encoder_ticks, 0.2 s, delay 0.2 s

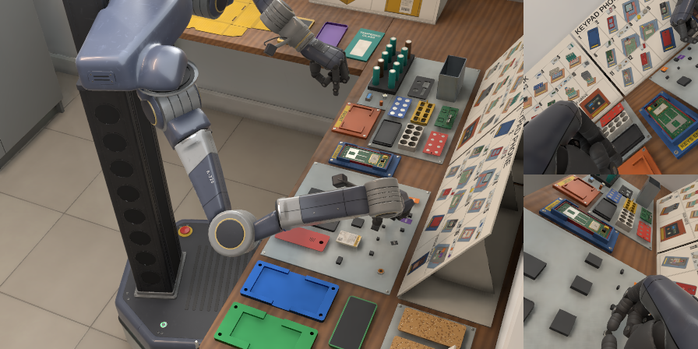R joints 50 56 -59 69 82 -88 -56, 520 -246 791, -13 6 -99, 40 92 0, 0, tips 17 35 106, 19 55 108, 7 44 69, -10 41 61, -22 40 55. L joints 69 75 -103 136 29 -53 55, 410 116 881, 27 -13 -95, -85 42 -30, 0, tips 21 -44 81, 17 -48 124, 6 -44 74, -10 -40 66, -22 -38 59. Torso joints 479. Base. Camera 439 -1351 1992, -11 72 -69, 99 10 -6
2618,2682,1376,2836,2981,1046,1414,0,17,35,106,19,55,108,7,44,69,-10,41,61,-22,40,55,2837,2905,880,3590,2374,1439,2674,0,21,-44,81,17,-48,124,6,-44,74,-10,-40,66,-22,-38,59,479,0,0,2048

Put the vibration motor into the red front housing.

2525,2660,1351,2897,2941,1117,1543,0,17,38,105,19,52,107,6,44,69,-10,41,61,-21,40,56,2838,2902,877,3589,2370,1441,2674,0,21,-45,81,17,-47,124,6,-43,74,-10,-40,67,-22,-38,59,480,0,0,2048
